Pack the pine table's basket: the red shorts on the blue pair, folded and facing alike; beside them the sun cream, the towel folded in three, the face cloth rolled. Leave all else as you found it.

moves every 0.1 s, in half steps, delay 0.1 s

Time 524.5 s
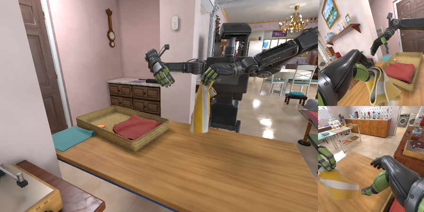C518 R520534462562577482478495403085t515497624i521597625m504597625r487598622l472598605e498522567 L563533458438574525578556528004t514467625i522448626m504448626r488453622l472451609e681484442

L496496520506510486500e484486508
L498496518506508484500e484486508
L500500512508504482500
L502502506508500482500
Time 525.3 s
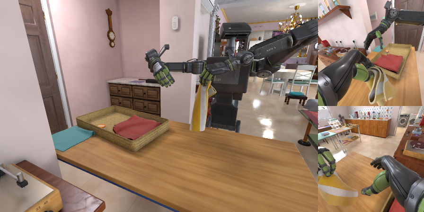C518 R520534462562577482478495403085t515497624i521597625m504597625r487598622l472598605e498522567 L562535461459584536590532529004t513468625i522449626m504448625r488453622l472451609e675478445

L502504466510474482500e496522486
L502504456512466480500e498534478
L502500444514458480500e494540476
L502496438516454482500e492538478
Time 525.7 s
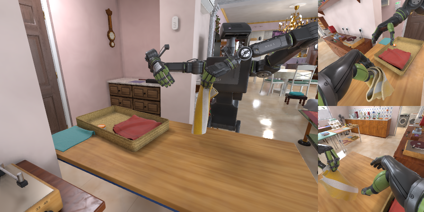C518 R520534462562577482478495403085t515497624i521597625m504597625r487598622l472598605e498522567 L562537454464587535586516548004t513467625i522449626m504448625r488453622l472451609e674482442

L502492436516454486500e488532484
L504490438514456488500e488526488
L506488444512458490500e486522490
L506488452512464492500e486514494
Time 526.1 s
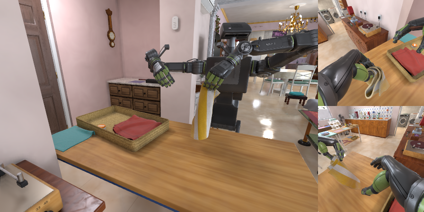C518 R520534462562577482478495402085t515497624i521597625m504597625r487598622l472598605e498522567 L561536440463587533566500575004t512467625i522449626m504448626r488453622l472451609e673489439

L506488462510472496500e488510496
L506492476506480498500e492510496
L506494488502488498500
hold
